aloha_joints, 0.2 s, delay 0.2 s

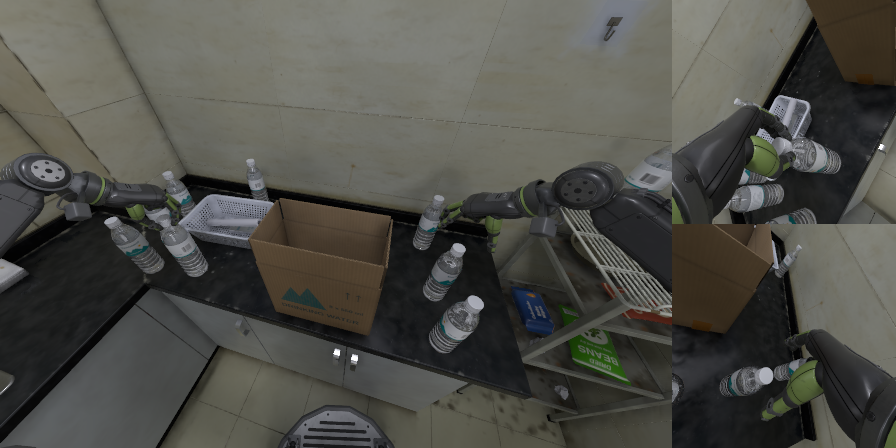R joints 56 68 -44 106 88 -69 -18, 484 -296 1049, 8 -5 -100, 67 74 2, 96, tips 15 -12 123, 24 106 124, 6 107 126, -10 40 66, -22 39 59. L joints 50 70 -33 80 95 -72 -44, 512 460 1037, 9 6 -99, -74 68 -2, 17, tips 16 -32 123, 23 -62 124, 5 -67 125, -9 -41 57, -21 -40 52. Torso joints 466. Base. Head 2 44. Camera 106 4 1439, 72 2 -69, 3 -100 0
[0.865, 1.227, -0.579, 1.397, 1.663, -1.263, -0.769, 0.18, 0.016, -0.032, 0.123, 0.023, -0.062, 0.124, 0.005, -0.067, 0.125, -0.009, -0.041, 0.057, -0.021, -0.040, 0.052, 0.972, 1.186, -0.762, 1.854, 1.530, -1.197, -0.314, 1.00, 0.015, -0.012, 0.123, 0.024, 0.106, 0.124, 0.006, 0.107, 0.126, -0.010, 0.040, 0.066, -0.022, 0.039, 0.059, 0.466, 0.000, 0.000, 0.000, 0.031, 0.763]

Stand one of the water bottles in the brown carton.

[1.084, 1.170, -0.564, 1.509, 1.618, -1.482, -0.592, 0.03, 0.016, -0.058, 0.112, 0.022, -0.051, 0.120, 0.005, -0.050, 0.118, -0.010, -0.044, 0.055, -0.022, -0.042, 0.051, 0.971, 1.186, -0.762, 1.854, 1.530, -1.196, -0.315, 1.00, 0.016, -0.012, 0.123, 0.023, 0.106, 0.124, 0.006, 0.106, 0.126, -0.010, 0.039, 0.067, -0.021, 0.039, 0.059, 0.466, 0.000, 0.000, 0.000, 0.032, 0.764]
